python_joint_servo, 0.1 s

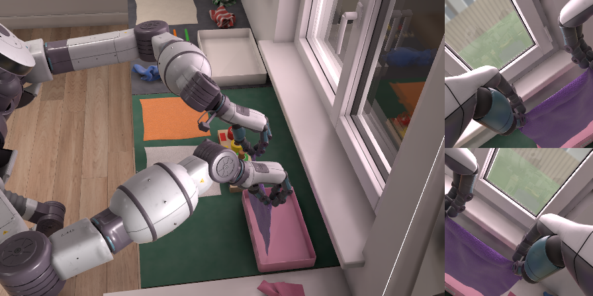R joints 145 58 -99 95 78 -53 31, 889 -314 278, 20 4 -98, 96 21 20, 0, tips 22 51 152, 29 70 154, 6 69 153. L joints 131 15 -79 89 48 -88 71, 868 -129 279, 20 0 -98, -98 0 -20, 0, tips 22 -50 152, 30 -70 154, 6 -67 154. Torso joints 286. Base. Camera 675 -1175 1287, 7 72 -69, 100 -6 4
right.servo_j([2.537, 1.015, -1.724, 1.654, 1.363, -0.928, 0.537])
right.gripper.move(0.000)
right.move_thumb(0.022, 0.051, 0.152)
right.move_index(0.029, 0.070, 0.154)
right.move_middle(0.006, 0.069, 0.153)
left.servo_j([2.287, 0.255, -1.372, 1.554, 0.839, -1.535, 1.235])
left.gripper.move(0.000)
left.move_thumb(0.022, -0.050, 0.152)
left.move_index(0.030, -0.070, 0.154)
left.move_middle(0.006, -0.067, 0.154)
torso.move(0.286)
base.move(0.000, 0.000, 0.000)

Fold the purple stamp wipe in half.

right.servo_j([2.543, 1.042, -1.719, 1.696, 1.353, -0.941, 0.552])
right.move_thumb(0.023, 0.059, 0.150)
right.move_index(0.029, 0.063, 0.152)
right.move_middle(0.006, 0.068, 0.152)
left.servo_j([2.287, 0.261, -1.366, 1.593, 0.839, -1.561, 1.256])
left.move_thumb(0.022, -0.059, 0.149)
left.move_index(0.030, -0.063, 0.152)
left.move_middle(0.006, -0.065, 0.153)
